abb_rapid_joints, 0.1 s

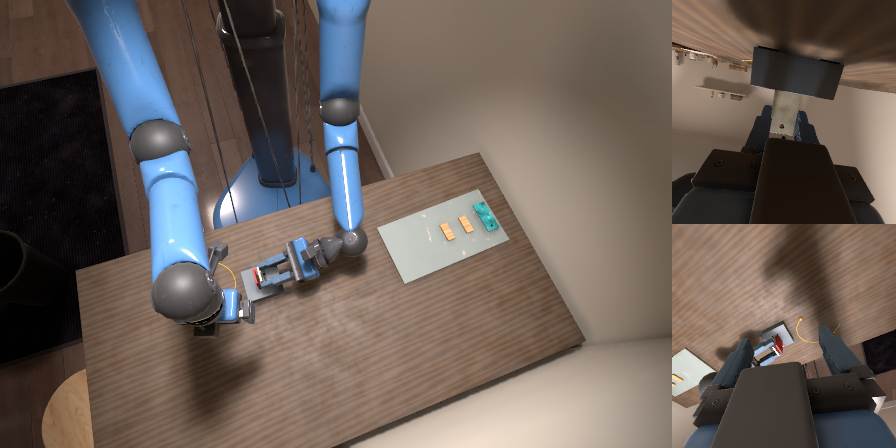R joints -20 46 68 0 -114 20, 637 -16 237, 0 0 -100, 0 -100 0, 94. L joints 4 6 73 78 -75 82, 519 38 76, 28 -93 -25, 96 29 0, 35. Torso joints 773. Base. Camera 745 151 951, -37 7 -92, 4 100 6
T_ROB_R: MoveAbsJ [-19.7,46.3,68.1,0.0,-114.4,19.7], vmax, fine, tool0;
T_ROB_R: g_MoveTo 94.0;
T_ROB_L: MoveAbsJ [4.4,5.7,73.1,77.9,-75.2,82.0], vmax, fine, tool0;
T_ROB_L: g_MoveTo 35.0;
Set_torso [772.6];
Set_base [0.0,0.0,0.0];

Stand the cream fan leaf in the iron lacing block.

T_ROB_R: MoveAbsJ [-19.7,46.3,68.0,0.0,-114.3,19.7], vmax, fine, tool0;
T_ROB_L: MoveAbsJ [4.4,5.8,72.4,78.2,-75.0,81.3], vmax, fine, tool0;
T_ROB_L: g_MoveTo 25.0;
Set_base [0.2,0.0,0.0];
